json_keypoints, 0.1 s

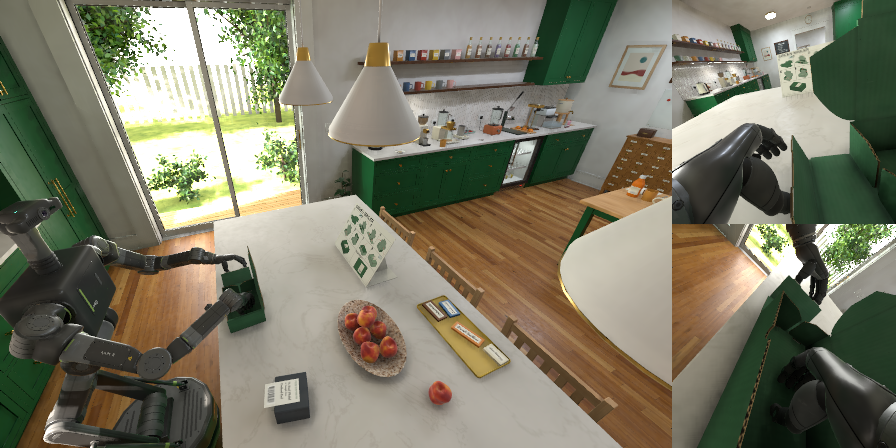R 559 -35 18, 15 0 -99, 14 99 2, 31, tips 15 23 124, 21 69 125, 4 70 126, -13 70 121, -28 72 109. L 555 232 50, 43 -33 -84, -88 -36 -31, 62, tips 14 -8 124, 21 -86 125, 4 -85 126, -12 -87 122, -27 -88 109. Base. Camera 658 -1024 1042, 29 80 -53, 94 -35 -1
{"right": {"points": [541.0, -35.0, 136.9, 555.9, -60.3, 17.8, 563.0, -9.9, 18.9], "thumb": [14.6, 23.5, 124.1], "index": [21.2, 69.0, 125.4], "middle": [3.5, 69.7, 125.5], "ring": [-12.7, 70.1, 121.5], "little": [-27.6, 72.3, 108.9]}, "left": {"points": [502.9, 271.7, 150.7, 518.4, 216.9, 37.4, 590.8, 246.9, 62.7], "thumb": [13.7, -8.2, 124.4], "index": [20.8, -85.8, 125.5], "middle": [3.7, -85.3, 125.6], "ring": [-12.1, -86.7, 121.6], "little": [-27.2, -88.2, 109.1]}, "base": [0.0, 0.0, 0.000]}

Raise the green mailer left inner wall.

{"right": {"points": [539.9, -35.4, 126.3, 553.5, -64.5, 7.5, 561.0, -10.4, 7.6], "thumb": [15.6, 21.4, 125.1], "index": [22.2, 72.1, 126.0], "middle": [3.5, 69.7, 125.0], "ring": [-12.7, 70.2, 121.4], "little": [-27.9, 71.7, 108.9]}, "left": {"points": [498.3, 264.2, 128.8, 519.5, 211.1, 15.5, 588.4, 248.5, 40.9], "thumb": [14.1, -8.1, 124.4], "index": [20.8, -86.3, 125.5], "middle": [3.7, -85.9, 125.7], "ring": [-12.1, -87.1, 121.6], "little": [-27.5, -88.7, 109.2]}}
